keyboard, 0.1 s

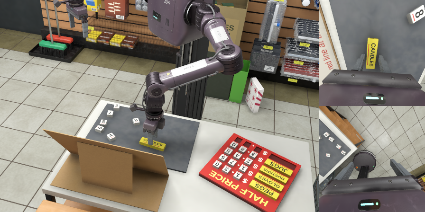R -336 753 1501, 0 100 0, -63 0 77, 110. L 22 1034 1089, 0 100 0, 36 0 93, 41. Base. Camera 1084, 3 62 78, 100 -5 0

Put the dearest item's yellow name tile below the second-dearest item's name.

L> f4 s1
